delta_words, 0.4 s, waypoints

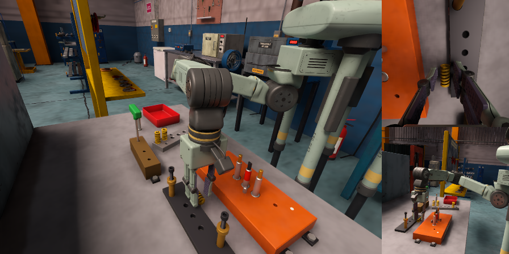R 32 330 322, 0 100 -1, -89 0 -46, 30. Base. Camera 364, 1 45 89, 100 -3 0

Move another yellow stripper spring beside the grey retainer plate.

R down 2 away 1 close 14 B500500500
